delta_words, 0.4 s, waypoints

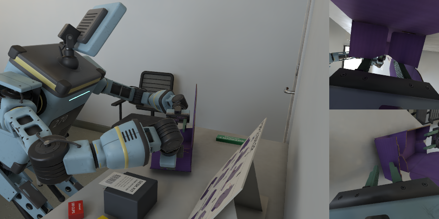R 35 445 849, 7 75 65, 8 -66 75, 30. L 68 438 1151, -11 32 -94, 99 -4 -13, 57. Base. Camera 510, 1 29 96, 100 -4 0

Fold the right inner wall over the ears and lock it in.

R right 2 up 4 away 14 tipaway 7 tipright 1 open 46 L right 3 down 12 tipaway 1 tipleft 1 open 1 B500500500
